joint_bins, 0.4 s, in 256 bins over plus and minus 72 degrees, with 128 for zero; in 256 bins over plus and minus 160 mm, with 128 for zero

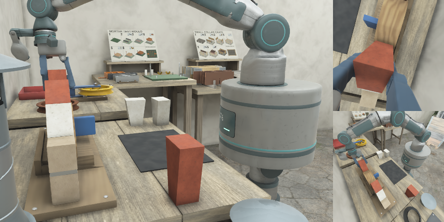R joints 4 59 53 12 71 72, 757 -3 196, -3 21 -98, 99 16 1, 59. Torso joints 220. Base. Camera 558 984 346, -17 -96 -23, -98 18 0

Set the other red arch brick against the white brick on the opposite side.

128 128 129 128 127 128 131 128 128 128 128
